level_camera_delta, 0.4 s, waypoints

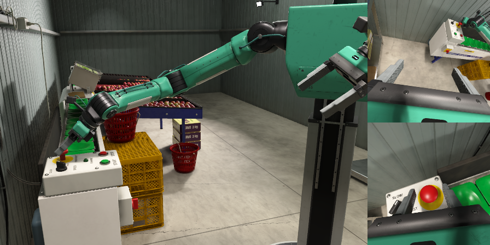R -419 367 1018, -73 68 -9, -12 0 99, 60. L 283 136 679, -76 63 13, -8 -30 95, 110. Camera 1316, 0 27 96, 100 1 0

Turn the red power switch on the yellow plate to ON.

R572469513500497498500 L499500500500500500500
